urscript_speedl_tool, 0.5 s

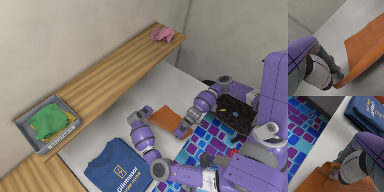R 235 993 341, 1 99 11, -68 9 -73, 0, tips 15 42 124, 22 51 126, 4 48 126, -13 47 122. L 24 952 470, -2 98 19, -64 13 -76, 0, tips 11 -44 122, 21 -45 124, 2 -52 128, -12 -47 122. Base. Camera 1826, 0 83 56, 100 0 0

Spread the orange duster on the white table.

speedl(in_tool([0.003, 0.066, 0.022, 0.04, -0.01, 0.00]), a=5) # right
rq_move(253) # right
set_thumb([0.000, 0.000, 0.000]) # right
set_index([0.000, 0.000, 0.000]) # right
set_middle([0.000, 0.000, 0.000]) # right
set_ring([0.000, 0.000, 0.000]) # right
speedl(in_tool([0.008, 0.098, 0.062, 0.06, 0.01, -0.01]), a=5) # left
rq_move(254) # left
set_thumb([0.000, 0.000, 0.000]) # left
set_index([0.000, 0.000, 0.000]) # left
set_middle([0.000, 0.000, 0.000]) # left
set_ring([0.000, 0.000, 0.000]) # left
set_base([0.000, 0.000, 0.000])
